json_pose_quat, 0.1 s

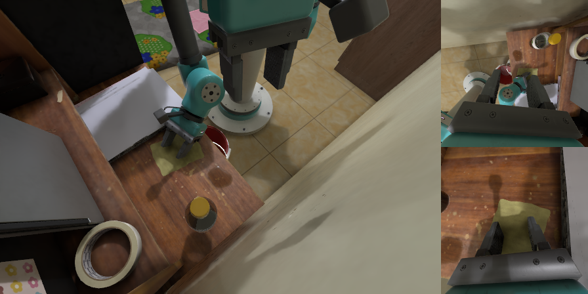R 791 -75 763, 71 -25 -66, -34 -94 0, 47. L 790 87 1086, 23 19 -95, 63 -77 0, 50. Camera 987 93 1280, -42 -8 -90, -30 95 6
{"right": {"position": [0.791, -0.075, 0.763], "rotation": [0.070, 0.897, -0.158, 0.407], "gripper": 0.047}, "left": {"position": [0.790, 0.087, 1.086], "rotation": [0.051, -0.931, -0.333, -0.141], "gripper": 0.050}}

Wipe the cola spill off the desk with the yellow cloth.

{"right": {"position": [0.790, -0.076, 0.760], "rotation": [0.064, 0.898, -0.156, 0.406], "gripper": 0.037}, "left": {"position": [0.790, 0.088, 1.086]}}
